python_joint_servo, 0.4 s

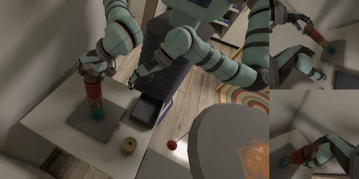R joints 75 5 -50 48 82 -144 169, 573 -56 307, -1 0 -100, 34 -94 -1, 56, tips 13 5 105, 18 73 105, 4 74 106. L joints 43 35 -47 114 60 -95 71, 453 69 273, 0 0 -100, -91 41 0, 70, tips 13 2 105, 18 -81 105, 4 -80 105. Torso joints 340. Base. Camera 766 217 672, -54 -28 -79, -62 77 15
right.servo_j([1.304, 0.090, -0.876, 0.836, 1.423, -2.515, 2.956])
right.gripper.move(0.056)
right.move_thumb(0.013, 0.005, 0.105)
right.move_index(0.018, 0.073, 0.105)
right.move_middle(0.004, 0.074, 0.106)
left.servo_j([0.743, 0.616, -0.821, 1.984, 1.041, -1.658, 1.244])
left.gripper.move(0.070)
left.move_thumb(0.013, 0.002, 0.105)
left.move_index(0.018, -0.081, 0.105)
left.move_middle(0.004, -0.080, 0.105)
torso.move(0.340)
base.move(0.000, 0.000, 0.000)

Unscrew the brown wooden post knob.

right.servo_j([1.331, -0.055, -0.614, 0.594, 1.194, -2.555, 3.019])
right.move_thumb(0.013, 0.004, 0.105)
left.servo_j([0.744, 0.615, -0.821, 1.983, 1.041, -1.658, 1.244])
left.move_thumb(0.013, 0.002, 0.104)
